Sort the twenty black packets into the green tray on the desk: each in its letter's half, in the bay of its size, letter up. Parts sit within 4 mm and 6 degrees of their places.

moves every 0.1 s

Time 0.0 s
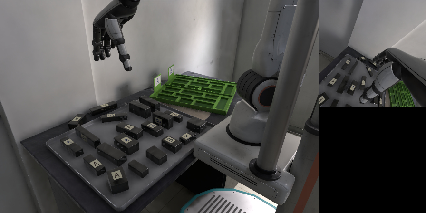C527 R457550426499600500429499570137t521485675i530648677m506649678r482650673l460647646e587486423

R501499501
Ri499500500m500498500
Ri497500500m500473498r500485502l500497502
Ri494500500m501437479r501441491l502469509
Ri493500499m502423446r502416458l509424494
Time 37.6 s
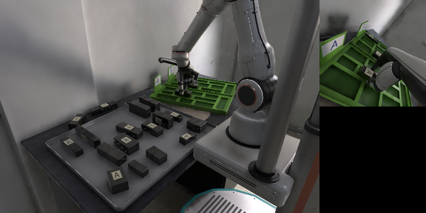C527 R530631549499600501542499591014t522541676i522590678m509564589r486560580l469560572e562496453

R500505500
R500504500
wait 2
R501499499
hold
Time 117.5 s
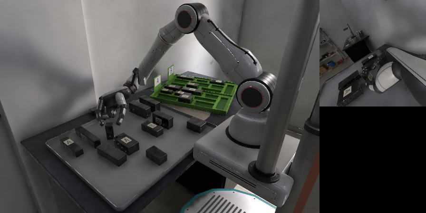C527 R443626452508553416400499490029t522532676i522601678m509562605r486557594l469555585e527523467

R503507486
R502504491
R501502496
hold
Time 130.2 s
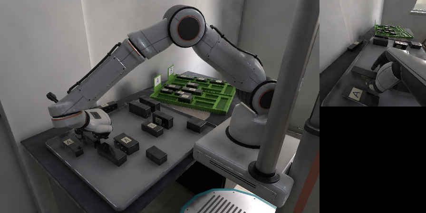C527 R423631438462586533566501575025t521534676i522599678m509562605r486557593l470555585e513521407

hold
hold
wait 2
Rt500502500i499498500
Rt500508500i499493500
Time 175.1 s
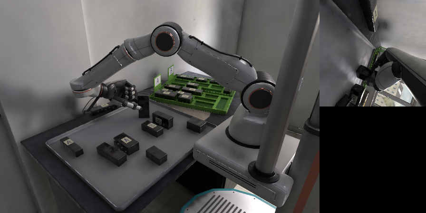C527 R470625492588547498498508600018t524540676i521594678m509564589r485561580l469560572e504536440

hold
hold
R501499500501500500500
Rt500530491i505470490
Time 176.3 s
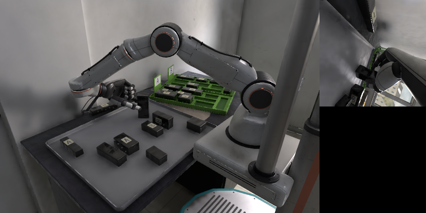C527 R469624492588547498498507600029t524532677i522602678m509563593r485559583l468559574e504537440

R489491501500499502500t498495500m500500508r501496506l502495506
R483486503500498504500m500500508r500499507l501497506
R480478507500495508500t499500500m500499507r500499506l500501504
R482474511499491514500m500499506r500501505l500501504
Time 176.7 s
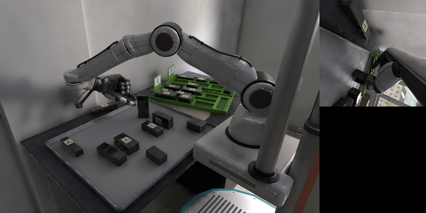C527 R461617494584554503492507599033t522529677i522604678m509562603r486557591l469556582e504536440

R486471514498488519500r500500503
R490471515497486522500i499499500m500500502r500500503
R493473516496485524500l501499501
R496474516494484525500r500500501
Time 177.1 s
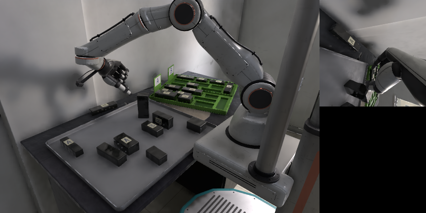C527 R455607502562577515469506595032t522530677i521603678m509562605r486557594l470556584e519516438

R498477514493484525500
R500480513491484524500
R502483513489483524500
R504486513487483523500
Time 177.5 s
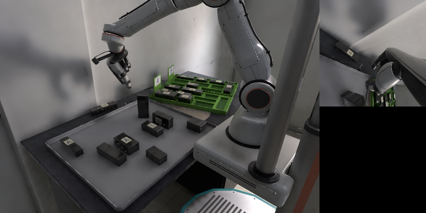C527 R452601507531594514445506583032t522530677i521603678m509562605r486557594l470555584e541499437

R506489511487485521500
R506492508489488517500
R506495506491490513500
R506497505491491511500
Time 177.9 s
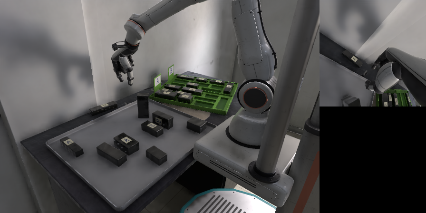C527 R453598510509600503429504570032t522530677i521603678m509562605r486557594l470555584e555494438

R507498505491491511500
R508500505491492509500
R507500505491492508500
R507500504491492508500
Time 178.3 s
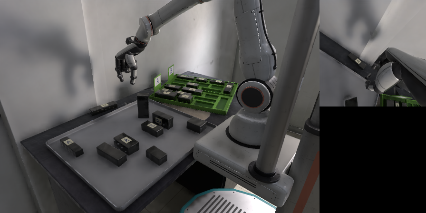C527 R455598511499600492421504561032t522530677i521603678m509562605r486557594l470555584e559493440

R508502504491492509500
R510504503489490509500
R511506503488489508500
R512507503486488508500
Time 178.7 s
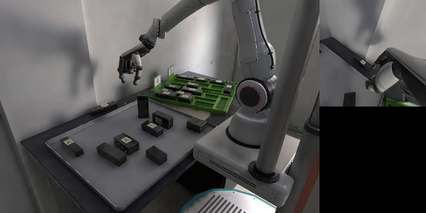C527 R458600512489596474411503546032t522530677i521603678m509562605r486557594l470555584e559495446

R515511502483485509500
R519516501479483510500
R523520500477482509500
R524523498477482507500
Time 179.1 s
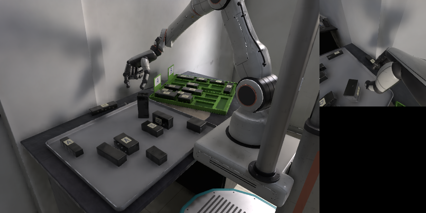C527 R466607510489583446402501521032t522530677i521603678m509562605r486557594l470555584e555503463

R525528495478482505500
R524531493480483503500
R519530490485487501500
R513527489490492500500
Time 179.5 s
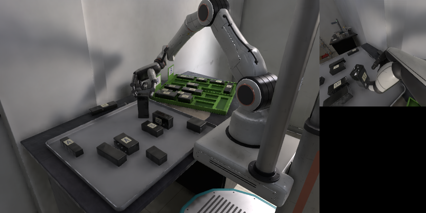C527 R475619506500568427400500499032t522530677i521603678m509562605r486557594l470555584e549519481

R507519491494496500500
R503511495
R501504498
hold
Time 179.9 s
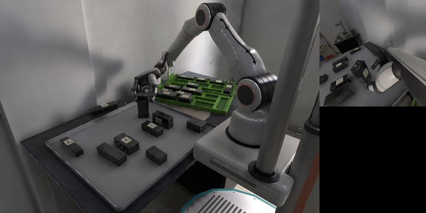C527 R476623504502565424400500497032t522530677i521603678m509562605r486557594l470555584e548524485

R501500499
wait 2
R501501498500503500500t499499500i500501500
R501502497500506499500t499494500i500506500
R501504495t499491500i500509500
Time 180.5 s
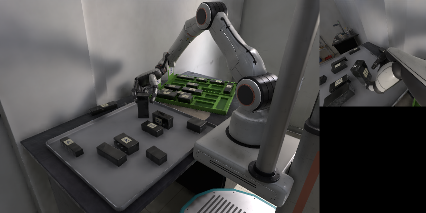C527 R476624504499565424400500501034t521528677i521605678m509562605r486557594l470555584e549522484

R500505492501502500500t500493500
R500509488
R501511485
R501510487
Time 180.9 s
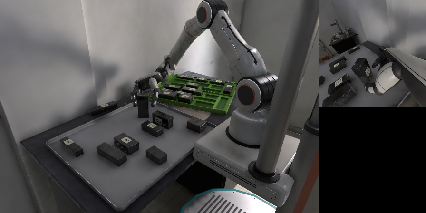C527 R476628499498565424400500503045t521521677i521612678m509562605r486557594l470555584e548521483

R501506491
R501502495
hold
hold
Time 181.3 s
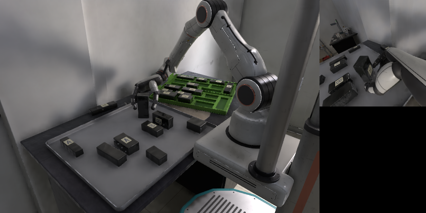C527 R476630497498566424400500503045t521521677i521612678m509562605r486557594l470555584e548521482

hold
Rt500507500i500494500
Ri500488500
Ri500488500
Rt500504500i500494500
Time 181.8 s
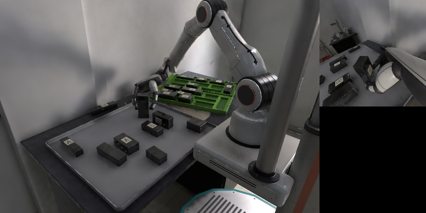C527 R476630497498566424400500503034t521527677i521603678m509562605r486557594l470555584e548521482

Rt500501500
Rt501514498i502485497m500500498r500500498l500500498
Rt503529493i504471492m500499495r500500496l501500496
Rt503539489i505462487r500500496
R500497500t503537490i505465489m500500495r500500496l501501496
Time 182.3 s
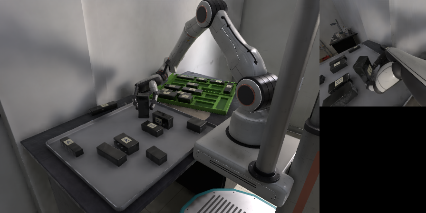C527 R476630497498566424400500503030t521530676i521600678m509561601r486557590l470555581e548521482

R500494500i505464489m500500495r500500496l501501496
R503489502500501499500t503535491i505466490r500500496
R509483504501502497500t503532492i504468491m500500496r500501496l500501497
R518477510503505494500t503528493i504472492m500500496r500501496l500501497
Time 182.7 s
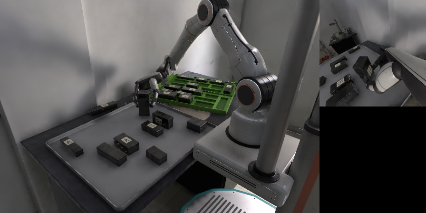C527 R478626498498566425400502505030t521530676i521600678m509561596r486557586l470557577e550518480

R528473517505509490500t502525495i503475494m500500496r500501496l500501497
R537474525507513486500t502523495i502477494m500501496r499501496l500501497
R544477530508515482500t502522496r499501497
R545482533509517480500t502521496i503479495m500502498r499502498l500501498
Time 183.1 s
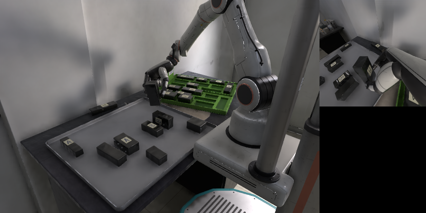C527 R493616508498573432405520524031t521529676i520600678m509562591r486558581l469558573e560506471

R544484534511518479500t502520496m500502498l500501499
R541487534511517479500t502520496i503480496r500502499
R538489533512517480500r500502499
R535492532513517480500t502521496i503479495
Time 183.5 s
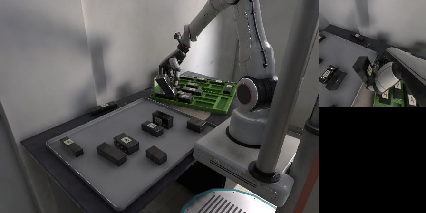C527 R510611524503582443425539553032t521529676i520601678m509564589r486560580l469559572e568498460

R534493531513518480500
R531495531513517480500t501520496i503480495
R529496532514517480500
R529497533514517480500
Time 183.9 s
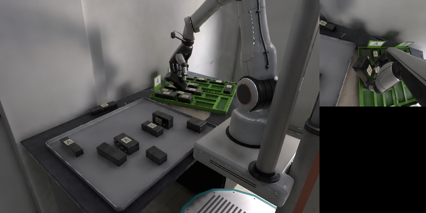C527 R525609538513589456456544578032t521529676i521600678m509564589r486561579l469559572e569495455

R530498535514518480500t501522496i503478495
R532500539514518480500t501523495
R533502542514518481500
R534505545514519482500t501522496
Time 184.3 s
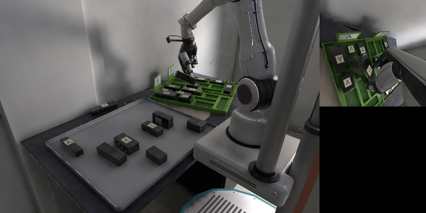C527 R538609553524591466488537592032t521529676i521600678m509564589r486561579l469559572e567497458

R535506548514519482500
R536508550514518483500
R535510550514517484500
R532515548513515485500t501521496i503480495
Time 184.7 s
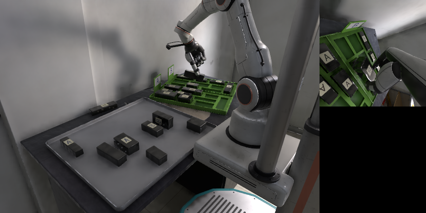C527 R556612577538589475527515595032t521529677i521600678m509564589r486561579l469559572e562506472

R526519539511512488500
R519521529508509491500
R512521518506506494500
R505518509504502496500t501522495i503479495
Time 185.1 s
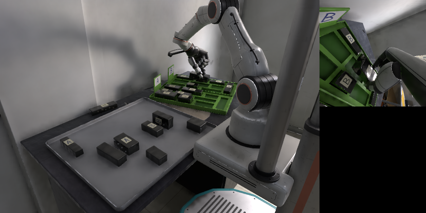C527 R565621591545587478542501591032t521529677i521600678m509564589r486561579l469559572e559518485

R502512503
R500506500
hold
Rt501524495i503477495
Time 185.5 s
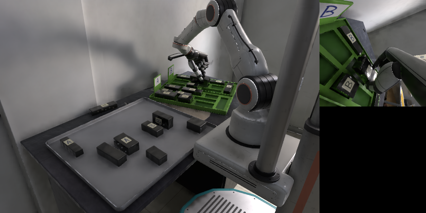C527 R565624592546586480542499591032t521529676i521600678m509564589r486561579l469559572e558520486

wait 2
Rt502522495
R500499499t501521496i503479495
Rt501519496i503481495
Rt501518497i503482496
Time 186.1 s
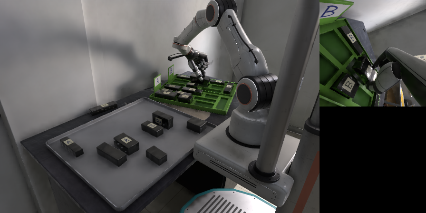C527 R565624592546586480542498591032t521529676i521600678m509564589r486561579l469559572e558520486

hold
Rt501522495i503479495
Rt502524495i503478495
R499499499500501499500i503477494
R498501500498501496500t502524495
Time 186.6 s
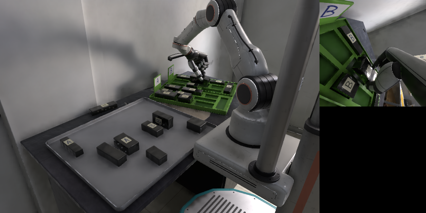C527 R565624592547586480542498591032t521529676i522600678m509564589r486561579l469559572e557520486

R496504500496501493500
R497506500497501494500t502525495
R499505500499501497500i503476494
R501504499
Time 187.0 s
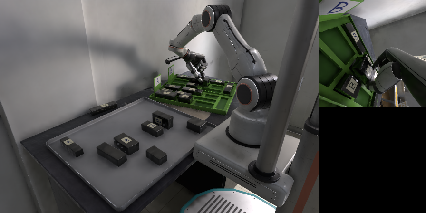C527 R564627592553582476544499590032t521529677i522600678m509564589r486561579l469559572e554526490

R501504499
R500504499
R500504499t502524495i503477494
R500503499
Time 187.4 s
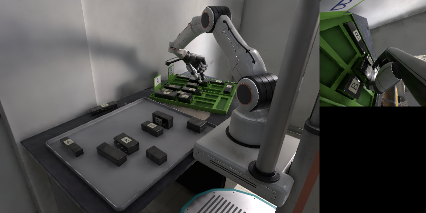C527 R564629592553582476544499590032t521529677i522600678m509564589r486561579l469559572e554527490

hold
hold
Rt502523495i502478495
R500499499t501511498i501489498
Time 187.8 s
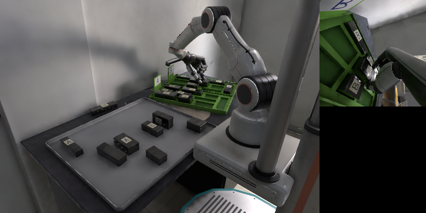C527 R564630592553582476544499590032t521529676i521600678m509564589r486561579l469559572e554527490

Rt500499500i501500500
Ri501501500
Rt500498500i500501500
Rt500498500i500502500
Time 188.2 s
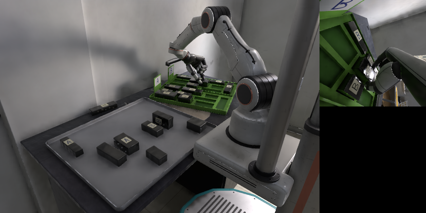C527 R564630592553582476544499590036t520527677i522603678m509564589r486561579l469559572e554527490

Rt500497500i500503500
Rt501496500i500506500m500498507r500499502l500499502
Ri499504500m500499508r500497509l501497508
Rm500499508r500498506l501498505
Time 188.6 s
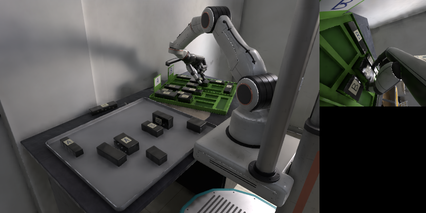C527 R564630592553582476544499590040t520524676i521607678m509563596r486558585l469557577e554527490

Rm500500508r500499504l501498508
R500497499m500499508r500498505l501499506
R500492499t501499500r500497505
R498485494t501499500m500500503r500498504
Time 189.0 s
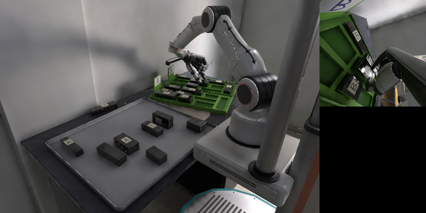C527 R564628592553582476544499590041t521523676i521608678m509562604r486556591l470556584e554527490

R494478487501500501500t500502500r500500503l500500501
R486475474503501503500r500501502
R479475460505502505500r500501502
R473478449505502506500
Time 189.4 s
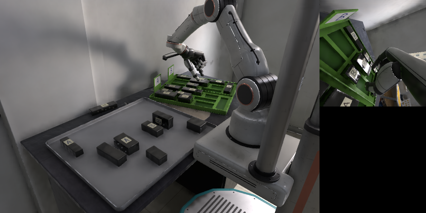C527 R557618579548586480545496589039t521525677i521608678m509562605r486557593l469556584e555515480

R471481444505502507500
R470484442505503507500
R469485441504503506500
R468487441503503506500
